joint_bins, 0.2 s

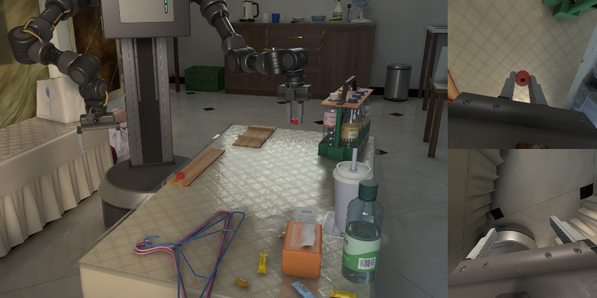R joints 59 31 -88 88 -74 -25 143, 475 -231 100, 0 0 -100, 0 -100 0, 110. L joints 39 11 6 63 19 -100 102, 633 428 184, 5 4 -100, 74 67 7, 27. Torso joints 595. Base. Camera 1910 -208 584, -90 27 -34, 29 96 -1

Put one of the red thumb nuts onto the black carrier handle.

128 128 128 128 128 128 128 255 141 139 134 112 135 127 136 49 128 128 128 128
